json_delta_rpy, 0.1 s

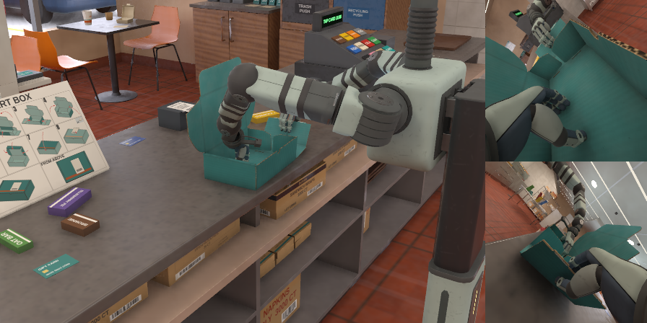R 539 -249 991, 2 50 -86, 4 86 50, 0, tips 14 33 102, 17 44 104, 3 47 103, -11 47 103. L 547 28 954, 1 0 -100, -35 94 -1, 51, tips 13 -6 104, 18 -69 105, 4 -70 105, -10 -71 102. Base. Camera -358 1345 1654, 52 -76 -39, -83 -56 -2

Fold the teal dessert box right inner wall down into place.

{"right": {"index": {"index_x": 0.0, "index_y": -1.2, "index_z": 0.0}, "ring": {"ring_x": -0.1, "ring_y": -1.0, "ring_z": 0.2}}, "left": {"grip": 0.61}}
